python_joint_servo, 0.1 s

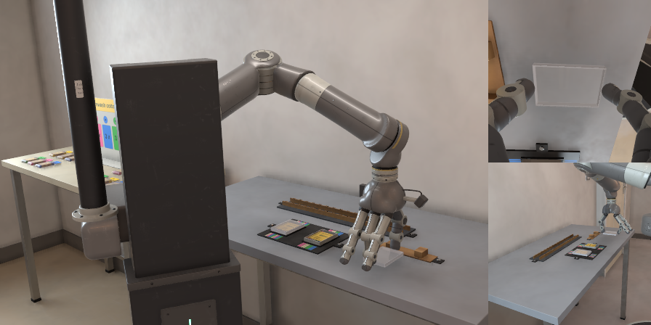R joints 52 70 -73 110 52 80 63, -71 -491 52, -1 1 -100, -48 88 1, 82, tips 0 -55 176, 30 120 161, 0 50 178, -30 117 164. Torso joints 755. Base. Camera -1118 135 580, 93 -26 -24, -28 -96 -5
arm.servo_j([0.909, 1.213, -1.281, 1.925, 0.901, 1.402, 1.091])
arm.gripper.move(0.082)
arm.move_thumb(0.000, -0.055, 0.176)
arm.move_index(0.030, 0.120, 0.161)
arm.move_middle(0.000, 0.050, 0.178)
arm.move_ring(-0.030, 0.117, 0.164)
torso.move(0.755)
base.move(0.000, 0.000, 0.000)

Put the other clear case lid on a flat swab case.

arm.servo_j([0.807, 1.190, -1.305, 1.983, 0.888, 1.405, 1.136])
arm.gripper.move(0.067)
arm.move_thumb(0.000, -0.053, 0.176)
arm.move_index(0.030, 0.119, 0.162)
arm.move_middle(0.000, 0.048, 0.178)
arm.move_ring(-0.030, 0.121, 0.160)
